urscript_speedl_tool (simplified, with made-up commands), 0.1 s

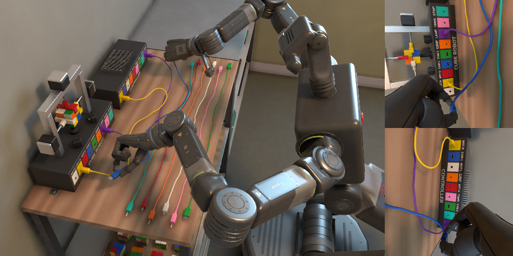R -75 852 1247, -21 65 73, -96 -1 -28, 5, tips 15 32 124, 16 60 126, 7 44 68, -9 40 61, -21 40 55. L -204 851 696, -52 64 -56, 74 1 -67, 4, tips 15 -33 124, 15 -60 125, 7 -44 67, -9 -40 59, -21 -40 53. Base. Camera 930, 0 70 71, 100 0 0

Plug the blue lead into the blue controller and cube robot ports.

right: speedl(in_tool([0.113, 0.224, -0.138, -0.65, 0.01, -0.58]), a=5)
right: rq_move(255)
right: set_thumb([0.000, 0.000, 0.000])
right: set_index([0.000, 0.000, 0.000])
right: set_middle([0.000, 0.000, 0.000])
right: set_ring([0.000, 0.000, 0.000])
right: set_little([0.000, 0.000, 0.000])
left: speedl(in_tool([0.024, -0.117, -0.029, 0.69, 0.04, 0.55]), a=5)
left: rq_move(255)
left: set_thumb([0.000, 0.000, 0.000])
left: set_index([0.000, 0.000, 0.000])
left: set_middle([0.000, 0.000, 0.000])
left: set_ring([0.000, 0.000, 0.000])
left: set_little([0.000, 0.000, 0.000])
set_base([0.000, 0.000, 0.00])
